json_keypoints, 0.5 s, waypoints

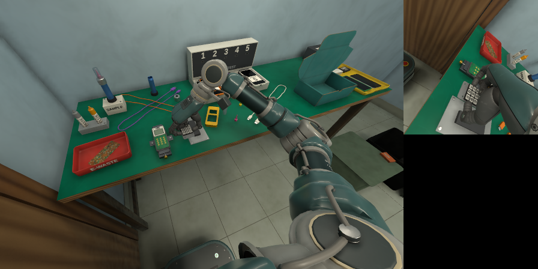R 473 -105 47, 0 -1 -100, -1 100 -1, 22, tips 17 21 107, 17 71 108, 7 44 65, -10 42 58, -22 41 53. Camera 125 -31 454, 60 -23 -76, -35 -94 0
{"arm": {"points": [473.0, -104.0, 167.2, 472.9, -125.5, 47.3, 472.4, -83.8, 47.0], "thumb": [16.7, 21.0, 106.9], "index": [17.0, 71.0, 108.2], "middle": [6.6, 44.5, 64.8], "ring": [-9.6, 41.6, 58.0], "little": [-21.7, 40.8, 52.6]}}

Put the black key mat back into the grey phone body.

{"arm": {"points": [484.2, -14.1, 156.2, 483.6, -27.2, 36.2, 483.3, -0.8, 36.2], "thumb": [16.4, 24.0, 105.5], "index": [17.8, 65.6, 106.6], "middle": [6.6, 44.6, 64.8], "ring": [-9.8, 40.6, 59.0], "little": [-21.3, 40.8, 52.9]}}
